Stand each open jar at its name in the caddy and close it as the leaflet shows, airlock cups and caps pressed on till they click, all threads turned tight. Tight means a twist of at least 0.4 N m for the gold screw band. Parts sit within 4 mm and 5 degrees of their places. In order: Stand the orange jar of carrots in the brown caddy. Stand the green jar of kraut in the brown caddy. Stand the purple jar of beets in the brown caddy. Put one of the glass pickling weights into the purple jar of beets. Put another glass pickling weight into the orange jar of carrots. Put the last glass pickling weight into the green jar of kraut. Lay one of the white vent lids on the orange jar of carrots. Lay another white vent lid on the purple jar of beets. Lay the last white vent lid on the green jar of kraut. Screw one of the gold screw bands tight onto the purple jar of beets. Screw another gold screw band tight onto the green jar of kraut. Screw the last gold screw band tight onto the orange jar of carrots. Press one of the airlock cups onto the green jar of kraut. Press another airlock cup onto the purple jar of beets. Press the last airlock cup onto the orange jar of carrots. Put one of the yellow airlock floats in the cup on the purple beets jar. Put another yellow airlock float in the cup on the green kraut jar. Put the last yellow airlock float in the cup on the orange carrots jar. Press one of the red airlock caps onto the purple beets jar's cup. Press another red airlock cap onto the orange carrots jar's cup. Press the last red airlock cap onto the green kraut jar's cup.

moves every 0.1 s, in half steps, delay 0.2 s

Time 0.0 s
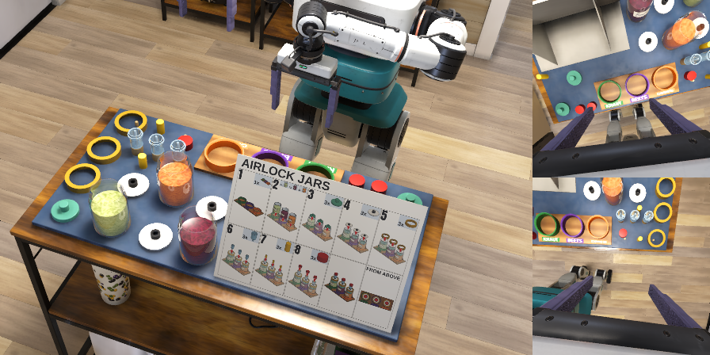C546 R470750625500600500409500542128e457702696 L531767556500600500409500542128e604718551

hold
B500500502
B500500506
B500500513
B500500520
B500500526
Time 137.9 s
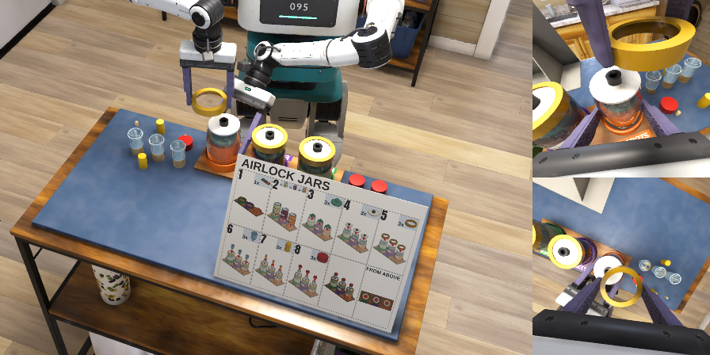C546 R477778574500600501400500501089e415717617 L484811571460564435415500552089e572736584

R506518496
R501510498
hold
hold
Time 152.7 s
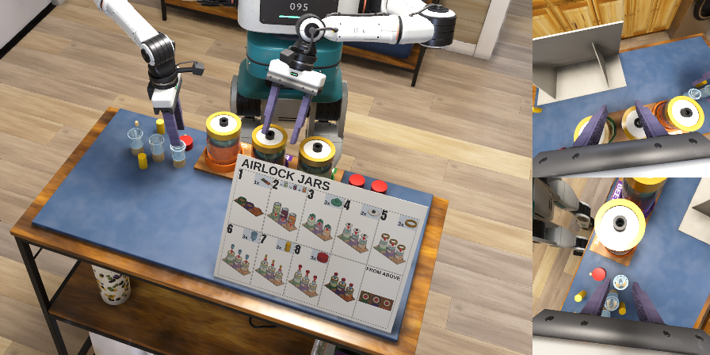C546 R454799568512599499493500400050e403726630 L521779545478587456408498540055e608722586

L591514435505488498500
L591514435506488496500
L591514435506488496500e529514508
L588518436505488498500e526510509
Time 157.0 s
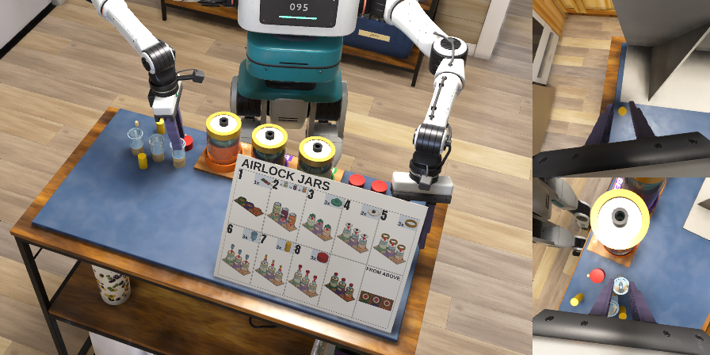C546 R455802568513599499493500400033e403727630 L596808491498594466400500508037e620744586

R515408488e521458488
R528406480502500501500
R540410472
R552420466
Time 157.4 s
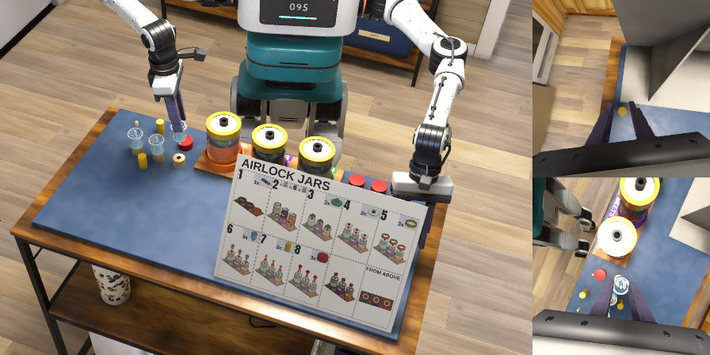C546 R458783565513599499493500400033e407719628 L596808492498594466400500508037e620744586

R563428461
R572440458
R580450458
R586460460
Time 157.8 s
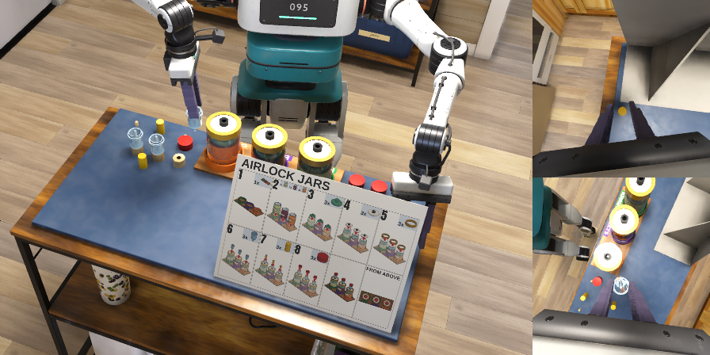C546 R472766557512599500493501400033e420710617 L596808492498594466400500508037e620744586

R591468464
R596476468
R599480473e582478465
R600488480
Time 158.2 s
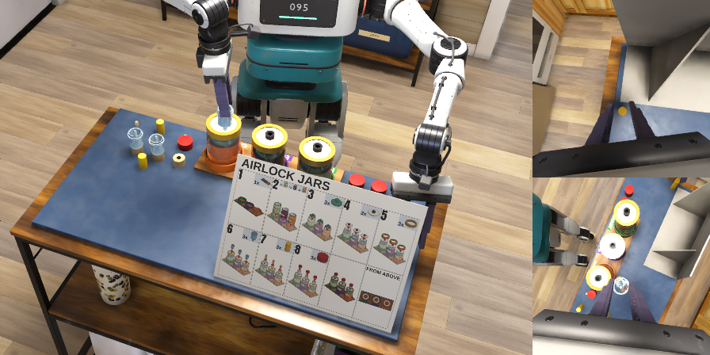C546 R492759549512599500493501400033e437705607 L596808491498594466400500508037e620744586

R600492487
R602500494
R604504499
R604510505
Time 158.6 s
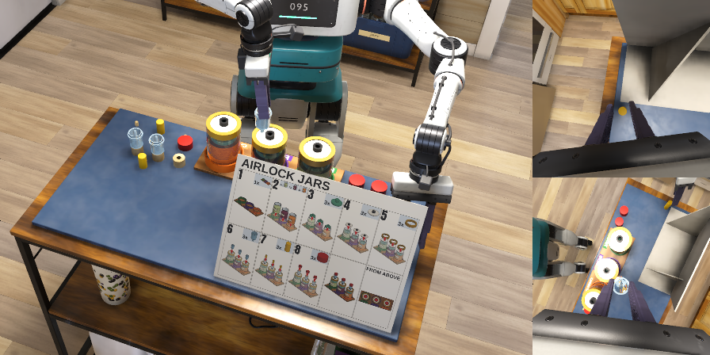C546 R512757546512599500493501400033e451702602 L596808491498594466400500508037e620744586

R600516510
R591524513
R576528514
R550530509
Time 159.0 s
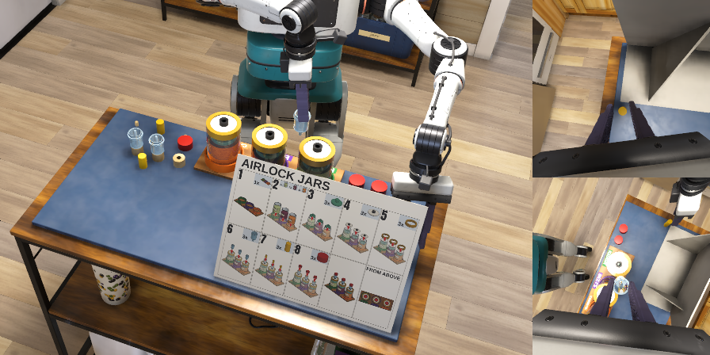C546 R537760548512599500493501400033e473704598 L596808492498594466400500508037e620744586

R522526504
R506518502
R499508502
hold
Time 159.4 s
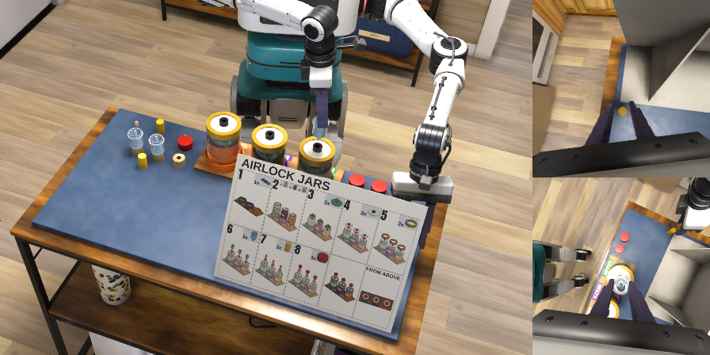C546 R544766550512599500493500400033e477706597 L596808491498594466400500508037e620744586

hold
R500508500
R500516500499500502500
R497522501
